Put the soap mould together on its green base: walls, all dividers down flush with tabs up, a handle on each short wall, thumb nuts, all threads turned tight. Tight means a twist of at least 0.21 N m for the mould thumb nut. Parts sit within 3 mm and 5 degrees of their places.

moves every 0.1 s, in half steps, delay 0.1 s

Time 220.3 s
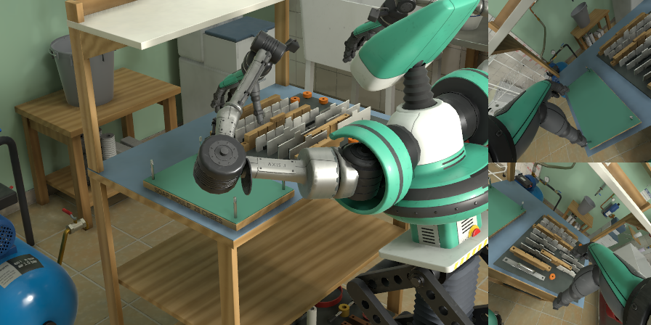C527 R572680742500600500430500572096t515488623i521606624m504606625r487607622l472604602e673650725 L490686680500600500570500429096t515512623i521394624m504394625r487393622l472396602e479674590

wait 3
R500502500e503490500 L500502500e503494494
Re503484500 Le504488490
R500500500e504478499 Le506482489
Re504478499 Le506484489
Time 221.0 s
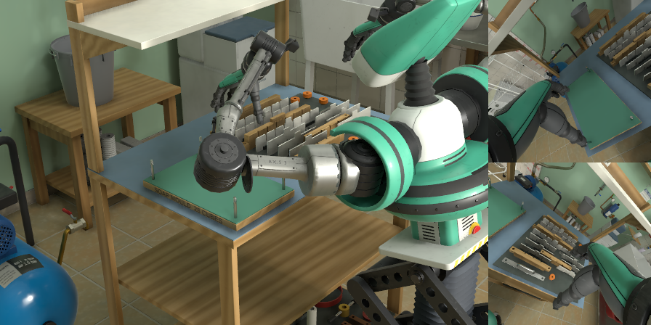C527 R572680742500600500430500571096t515488623i521606624m504606625r487607622l472604602e673649725 L489687680500600500570500429096t515512623i521394624m504394625r487393622l472396602e479673589

Re504474499 Le507480487
Re504470499 Le508476486
Re506466497 L500502500e510472484
Re506462497 Le510470484
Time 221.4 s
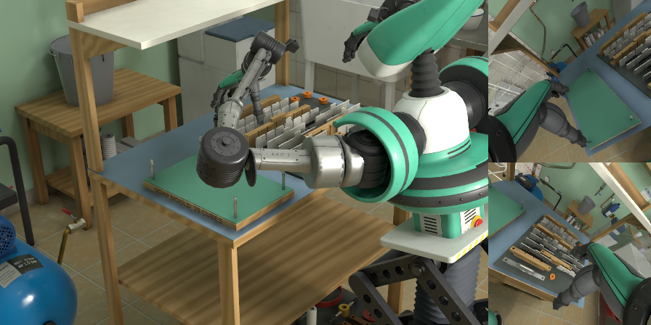C527 R572680742500600500430500571096t515488623i521606624m504606625r487607622l472604602e674643725 L489687680500600500570500429096t515512623i521394624m504394625r487393622l472396602e481669587

Re503458497 Le510470484
Re503454497 Le510468484
Re501452499 Le510466484
Re500450497 Le511464486
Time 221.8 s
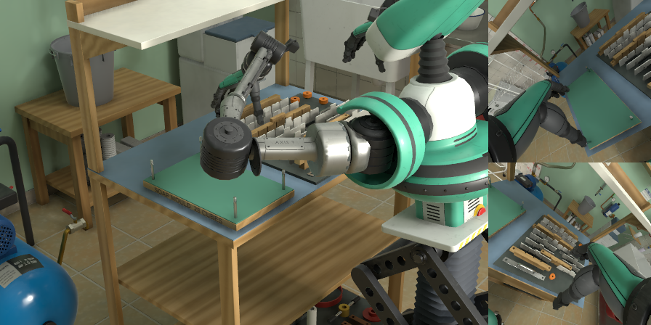C527 R572680742500600500430500571096t515488623i521606624m504606625r487607622l472604602e675635724 L489687680500600500570500429096t515512623i521394624m504394625r487393622l472396602e483662583

R500500500e499452499 Le510464487
Re497452500 Le508466489
Re494450500 L501500499e508466489
R500500500e494450500 Le508464491
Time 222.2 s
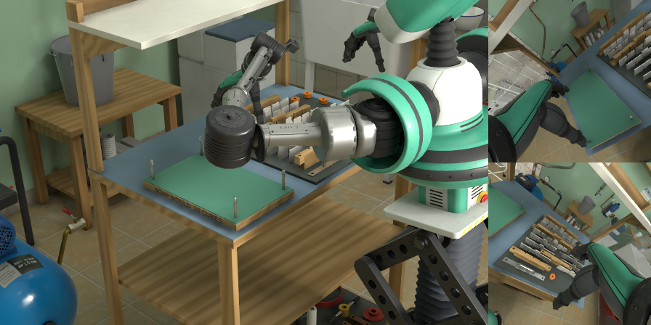C527 R572680742500600500430500571096t515488623i521606624m504606625r487607622l472604602e675624724 L489687680500600500570500429096t515512623i521394624m504394625r487393622l472396602e485655581

Re493452501 L500500500e508466491
Re492452503 Le507466493
Re490452504 L500498500e507466493
R499498501e490456504 Le506468494
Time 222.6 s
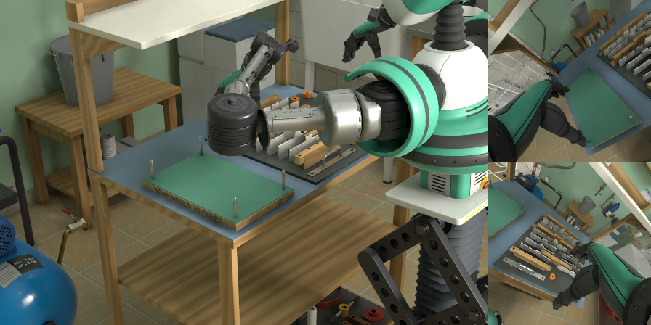C527 R572680742501600500430500571096t515488623i521606624m504606625r487607622l472604602e673614724 L489687680500600500570500429096t515512623i521394624m504394625r487393622l472396602e486647579

Re490462504 Le504472496
Re490468504 Le504476496
Re493470504 L500498500e504478499
Re493474504 Le504480499
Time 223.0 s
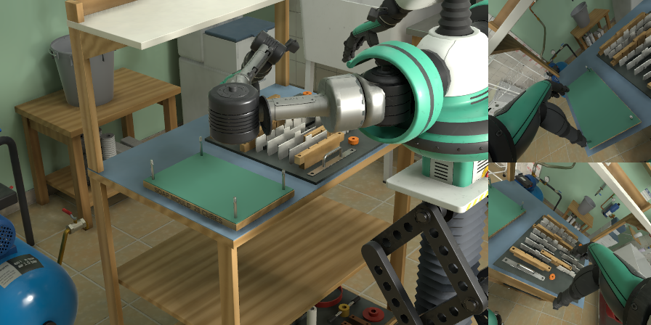C527 R572680742501600500430500571096t515488623i521606624m504606625r487607622l472604602e671606725 L489687680499600500570500429096t515512623i521394624m504394625r487393622l472396602e487641579

Re494480503 Le503482497
R501498499e496484504 Le501486499
Re497490503 L500496500
R500496500
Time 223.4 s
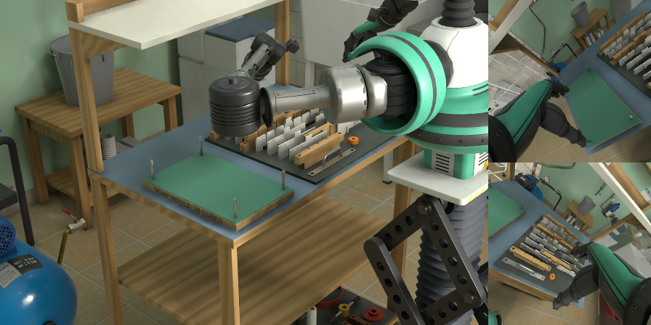C527 R572680742501600500430500571096t515488623i521606624m504606625r487607622l472604602e669601726 L489687680499600500570500429096t515512623i521394624m504394625r487393622l472396602e488638578

hold
hold
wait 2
B500500501
B501500507
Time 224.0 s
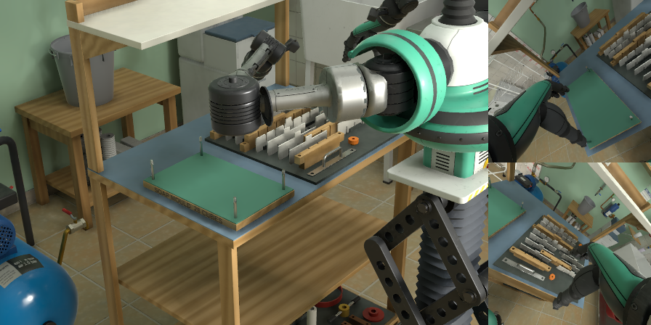C527 R572680742500600500430500571096t515488623i521606624m504606625r487607622l472604602e669600726 L489687680499600500570500429096t515512623i521394624m504394625r487393622l472396602e488637578

B502501519
B504503534
B505504548
B507504559
